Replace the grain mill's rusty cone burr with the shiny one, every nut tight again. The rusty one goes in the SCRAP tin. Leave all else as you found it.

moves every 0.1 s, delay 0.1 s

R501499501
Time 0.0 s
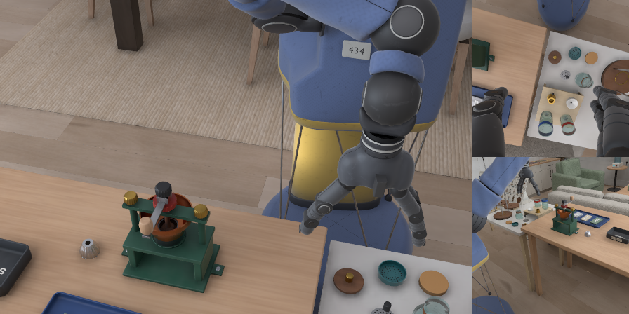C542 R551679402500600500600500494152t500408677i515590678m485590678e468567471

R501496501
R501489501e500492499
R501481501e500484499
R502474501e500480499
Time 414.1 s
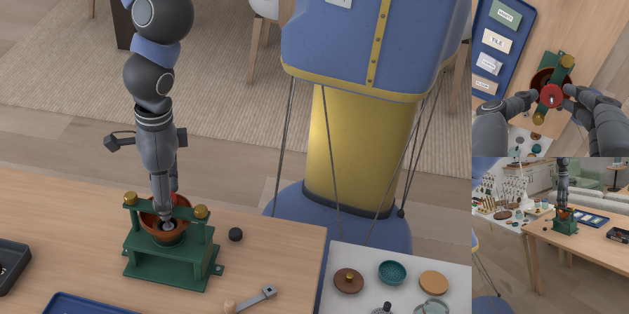C542 R466686426500600500470500595043t500466677i515533678m485532678e430547516

R503498501500450500500e512488498
R503498501500450500500
R502498502500451500500e512488499
R501499502500451499500
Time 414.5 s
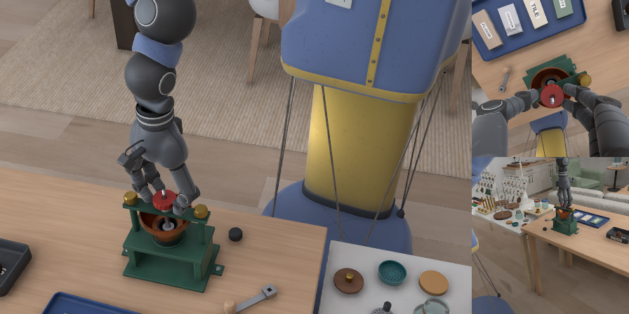C542 R467686426499600500413499549043t500466677i515533678m485532678e436541516

R501498501500450499500e513488498
R501498502500453500500t500505500i500494500m500496501
R502498502499461500500e497503500
R501498501499472500500t500505500i500494500m500495500e482516502
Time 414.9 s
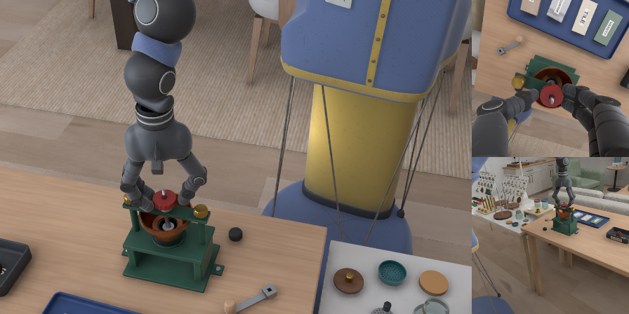C542 R467685426500600500401500483038t500470677i515530679m485530679e439537516

R500500501500486500500t500501500i500498499m500499499e482518501
R501499500500499500500t500505498i500495498m500496498e485517499
R502499500500513500500t500511496i500491497m500493498e484518499
R502499499500525500500t500515495i500489497m500490498
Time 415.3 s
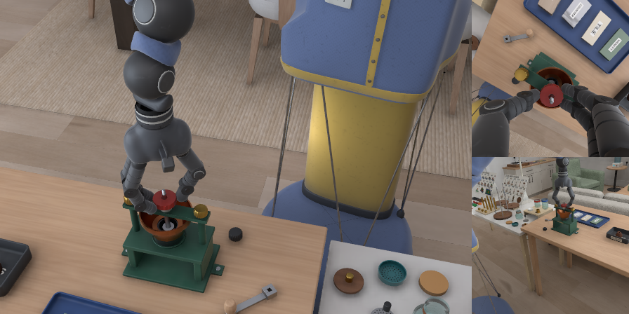C542 R466686426500600500402500479035t500471676i515529678m485528678e432544517

R502499500500537500500i500489497
R502498500500546500500t500514496i500489497m500490497
R501499499500549500500
R501499499500549500500e491514498
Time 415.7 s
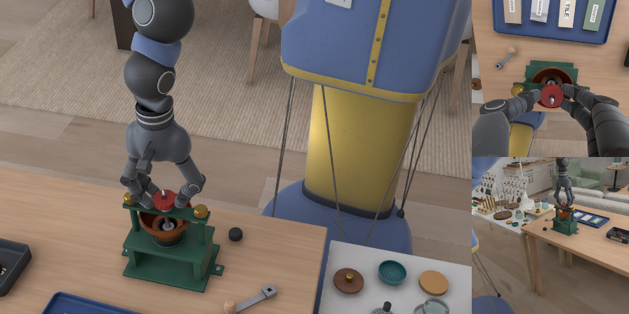C542 R466686426500600500409500541033t500472676i515528678m485528678e427550517

R501498500500549500500
R501498500500549500500
R500499500501549500500e491515497
R500498500501549501500
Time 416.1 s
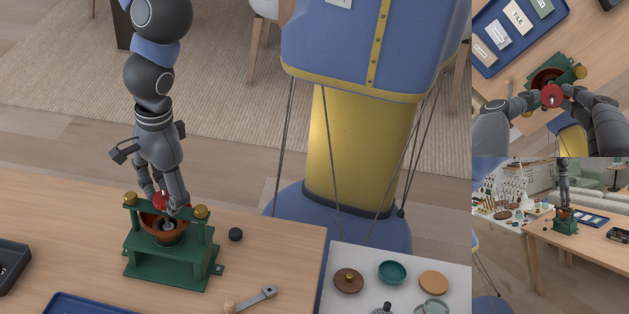C542 R466686426500600500452500588033t500472676i515528678m485528677e424554517

R501498500500549501500
R501499500500548500500e491514500
R500498501500548500500
R501498501500549501500
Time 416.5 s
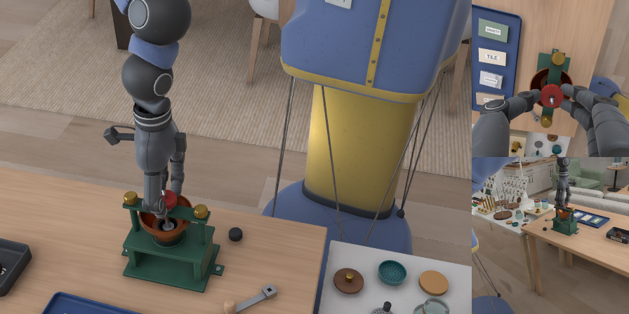C542 R466686426500600500532500595033t500472676i515528678m485528677e419561517

R501499501500549500500e492513499
R501498501500549500500
R501498501500549500500
R501498501500549500500e494513499
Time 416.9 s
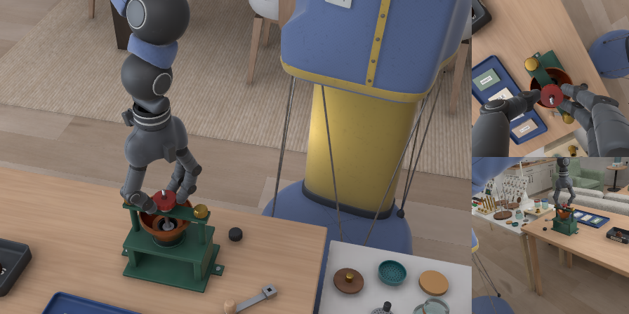C542 R465686426500600500587500549033t500472676i515528678m485528677e416566517

R501498502501548500500
R502498501500548500500e495511499
R502499501500549500500
R502498502500549500500e495512499
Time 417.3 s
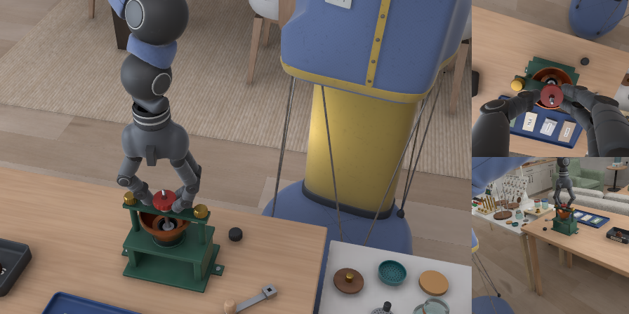C542 R465686426500600500599500487033t500472676i515528678m485528677e414569517

R502498501500549500500
R502499501500549500500e495511499
R502498501500548500500
R503498501500549500500
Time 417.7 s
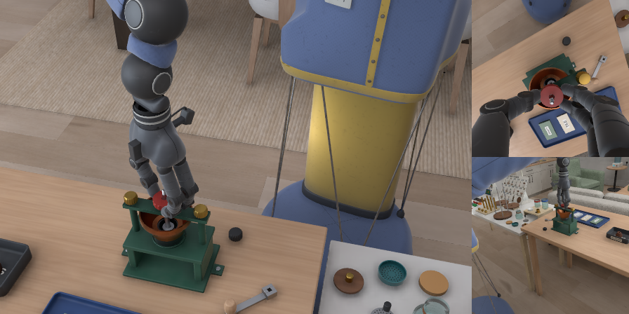C542 R465686427500600500557500418033t500472676i515528678m485527677e412574517

R503498501500549500500e496510499
R503498501500548500500
R503498500500541500500e502498499
R503498500500532500500e507484501
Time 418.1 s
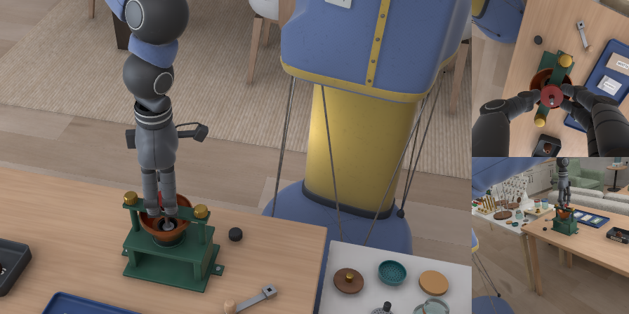C542 R466686427500600500499500400033t500472676i515528678m485528677e411577517

R502498500500519500500e507484501
R502498500500507500500
hold
hold
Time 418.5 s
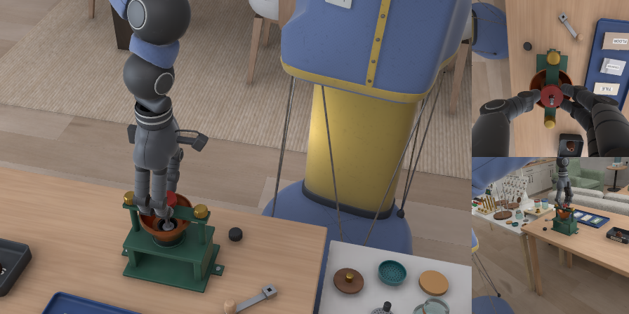C542 R466686427500600500475500403033t500472676i515528678m485527677e413572517

R501499501500500500500
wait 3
R502498500t500510497i500492498m500494499
R502498500500499500500t500503500i500498500m500498500
Rt500499500i500501500m500501500
R502498500500497500500t500498500i500502500m500502500
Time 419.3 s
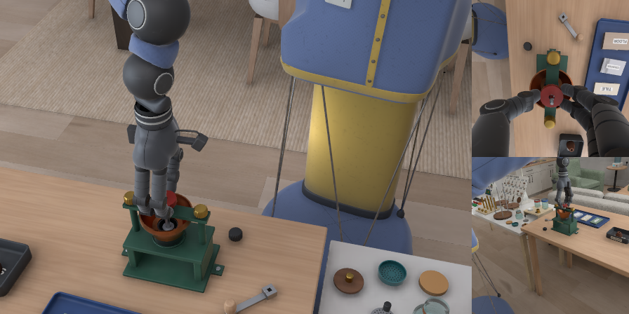C542 R466686427500600500476500403035t500471677i515528678m485528678e413572517

R502499500500488500500t500497500i500503500m500503500
R501499501500477500500
R500499501499465500500m500502500e502494502
R500498501499456500500t500499500
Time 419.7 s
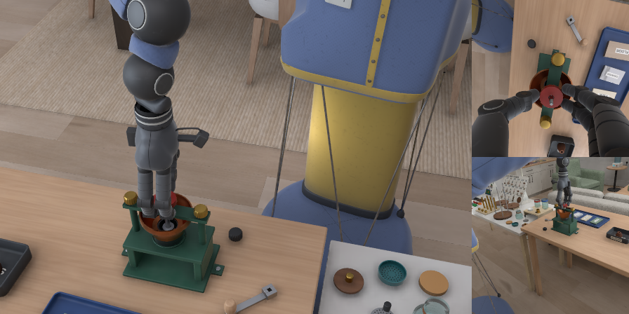C542 R466686427500600500500500400040t500468677i515531678m485531678e414570517

R500498500500452500500t500499500i500501500
R500499500500452500500t500498500e505492499
R501499499500452500500
R501498500500451500500e506490499
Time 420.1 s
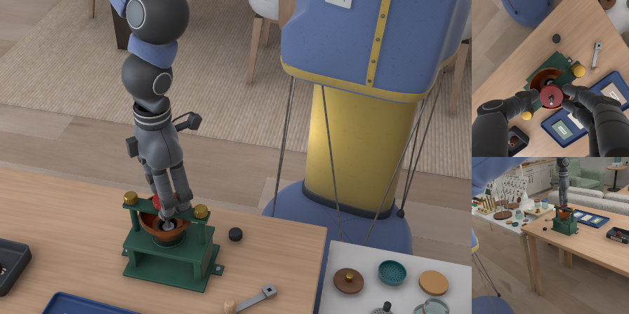C542 R465686427500600500566500424043t500467677i515532678m485532678e416566518

R501498500500451500500
R501498500499451500500e506491500
R501499500500452500500
R501498499500452500500e507491498
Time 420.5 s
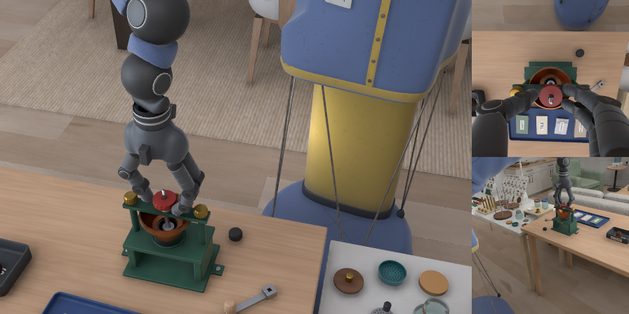C542 R465686426500600500598500479044t500466677i515532678m485532678e418562518

R501498499500452500500
R502498500499452500500e508490499
R502499500499451500500
R502498500500451500500e509489498
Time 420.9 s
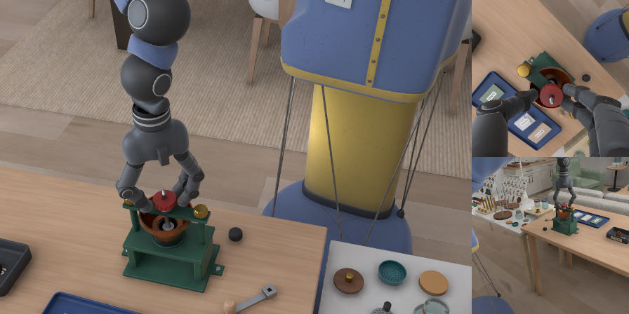C542 R465686426500600500587500550044t500466677i515532678m485532678e422557517

R502499500500452500500
R503499500500452500500e509489498
R502498500499451500500
R502498501499451500500e511488498
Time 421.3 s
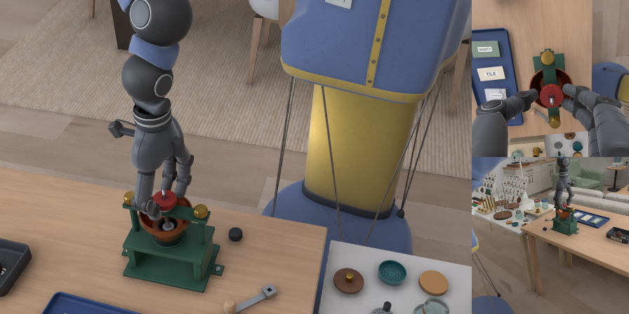C542 R466686426500600500532500595044t500466677i515532678m485532678e426552517

R502498501500452500500
R503498501500451500500
R502499501500452500500e511490498
R502498501500451500500
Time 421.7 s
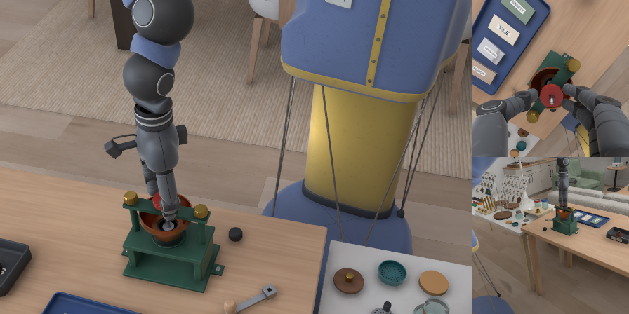C542 R466686426500600500460500591044t500466677i515532678m485532678e431546516

R502498502500451500500
R502499502500450500500e512488498
R502498501500450499500
R501498501500451499500t500502500i500498500m500499500
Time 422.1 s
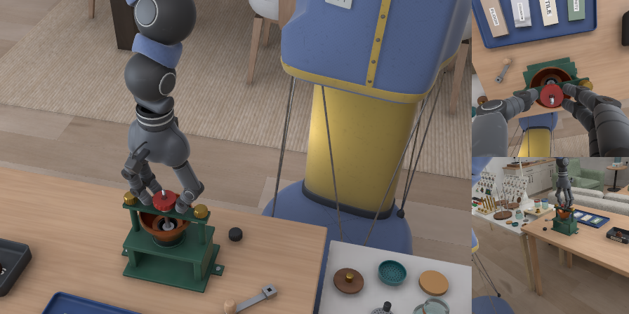C542 R466686426500600500408499540044t500466677i515532678m485532678e437540516

R501499502500458500500t500505500i500495500m500495500e501500499
R501498501499467500500t500505500e488511501
R501499501499480500500t500505500i500499500e483516501
R501499501500492500500t500502499i500498499m500499499e486514500
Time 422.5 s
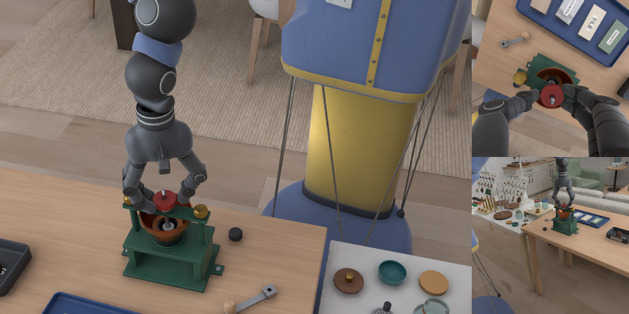C542 R466686426500600500403500474037t500470677i515529679m485529678e436540517

R502499500500506500500t500507498i500494498m500496499e484518499
R502499500500519500500t500512496i500489497m500492498
R501499500500532500500t500514495i500488497m500490497
R502499500500542500500t500514495i500488497m500489497
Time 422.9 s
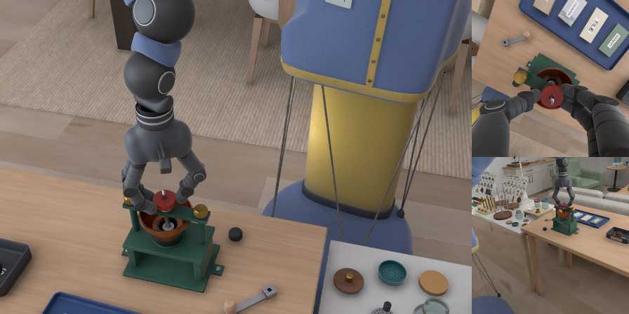C542 R466686426500600500401500484034t500472676i515528678m485528678e432545517

R502498500500547501500t500512496i500490497
R501498500501549500500t500513496i500488497m500489497
R501498500500549500500e490515498
R501498500500549500500
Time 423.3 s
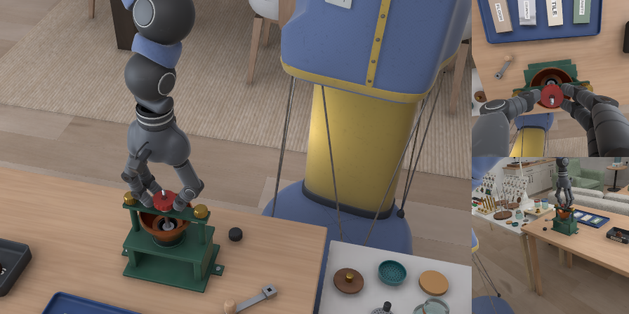C542 R466686426500600500413500549033t500472676i515528678m485528677e426551517

R501498500500549500500i500489497
R501498500500549500500e491514498
R501499500500549501500
R501498500500549501500
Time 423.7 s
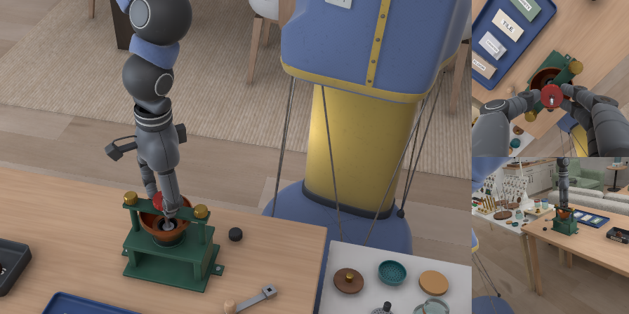C542 R466686426500600500478500598033t500472676i515527678m485528677e422558517

R501498500500549500500e492514499
R501499501500549500500
R501498501500549500500e493513499
R501498501500548500500
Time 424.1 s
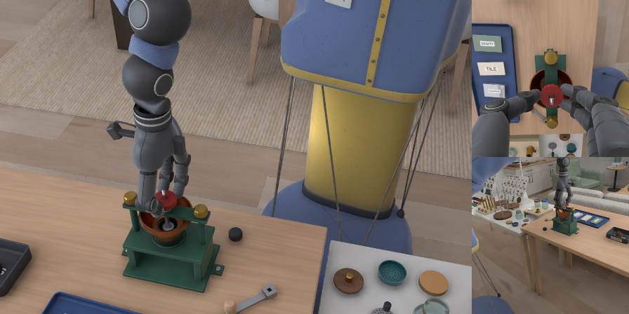C542 R466686426500600500549500587033t500472676i515527678m485527677e418563517

R501499501500548500500e493513499
R501498501500549500500
R501498501500549500500
R501499501500549500500e494512499
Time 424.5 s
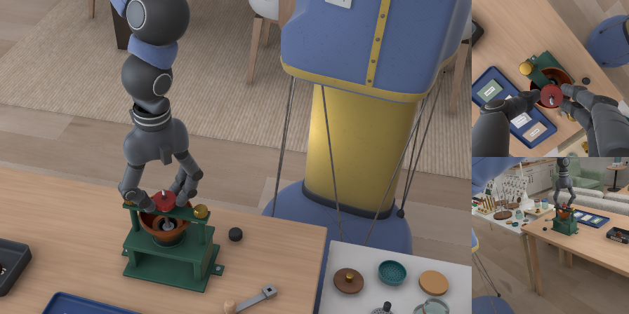C542 R465686426500600500595500532033t500472676i515527678m485527677e415568517

R502498501500549500500
R502498501500549500500
R502499501500549500500e495512499
R502498501500549500500
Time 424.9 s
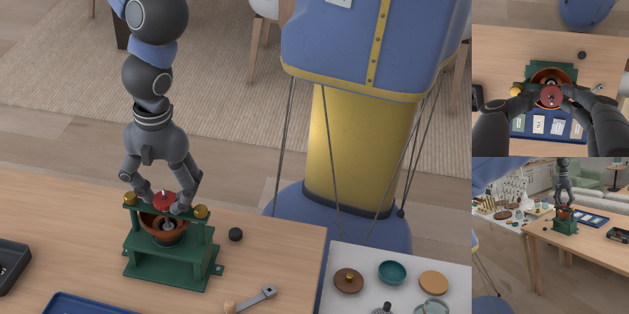C542 R465686426500600500595500469033t500472676i515527678m485527677e413572517

R502498501500549500500e496510499
R502499501500549500500
R503498501500549500500e496512498
R503498501500549500500
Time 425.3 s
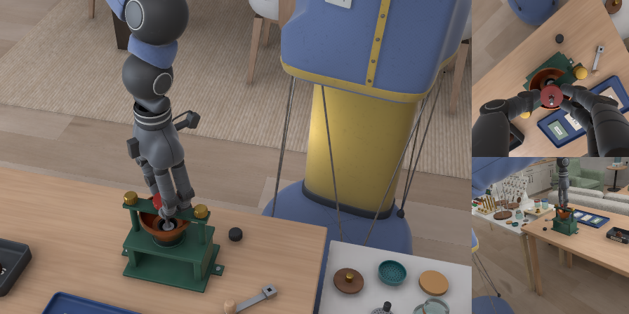C542 R466686427500600500541500409033t500472676i515527678m485527677e411576517

R502499501500545500500e499504499
R502498500500537500500e505489500
R502498500500526500500e508483500
R502498500500513500500
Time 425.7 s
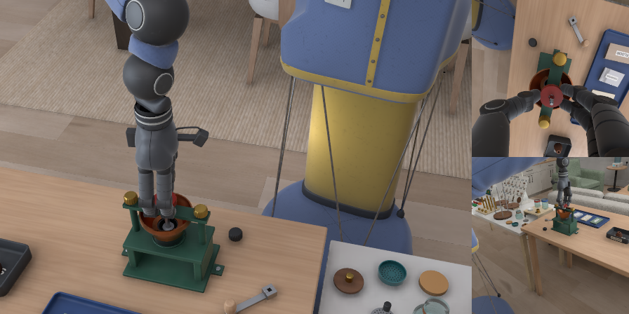C542 R466686427500600500481500402033t500472676i515527678m485527677e413573517

hold
hold
R502498501500499500500t500512497i500491498m500491498
Rt500505499i500496499m500496499
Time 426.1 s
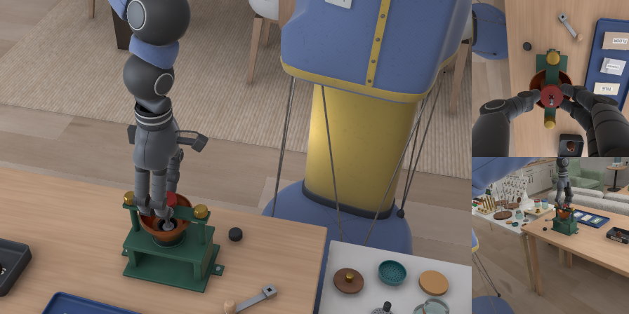C542 R466686427500600500475500403033t500472676i515527678m485527677e413572517

R502498501500499500500t500499500i500501500m500501500
R501499501500497500500t500498500i500502500m500502500
R501499501500488500500t500497500i500503500m500503500
R501499500500477500500t500497500e502496500
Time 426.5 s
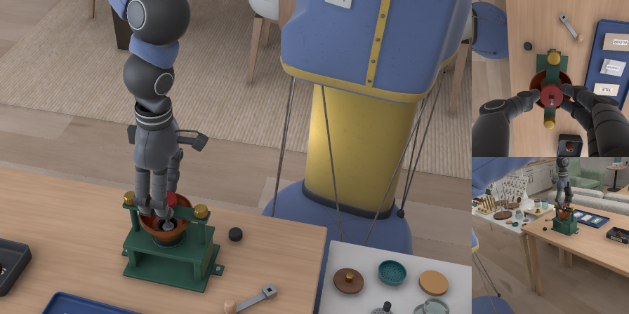C542 R466686427500600500479500402037t500470677i515529678m485529678e413572517

R501499500500465500500m500502500
R501498500500456500500e504491501
R500498501500452500500i500501500
R500498500500451500500t500499500
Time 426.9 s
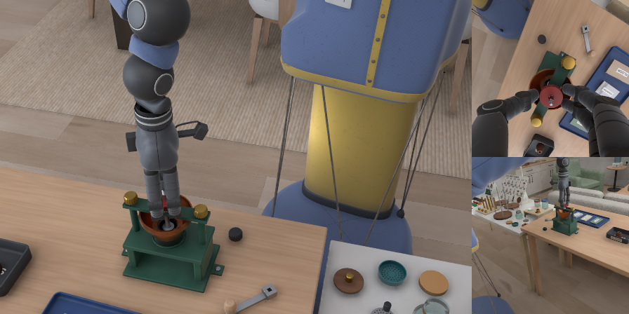C542 R466686427500600500534500406042t500467677i515531678m485532678e415568517

R500499500500451500500i500501500e504492500
R501499500499451500500i500501500m500501500
R501498500500452500500e506490500
R501498499500452500500
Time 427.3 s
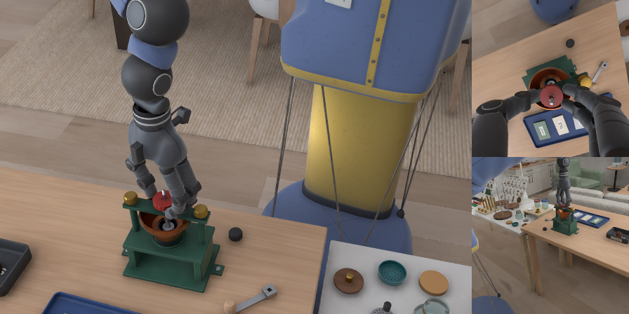C542 R465687427500600500588500453043t500466677i515532678m485532678e417564517

R501498499500451500500e507490499
R501499500500451500500
R501498500500452500500e507490499
R502498499499452500500
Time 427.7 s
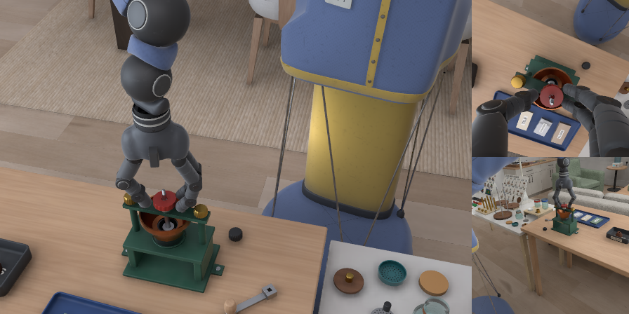C542 R465686426500600501599500516043t500466677i515532678m485532678e420560517

R502499500499452500500e508489498
R502498500500451500500
R502498500500451500500
R502499500500452500500e509490498
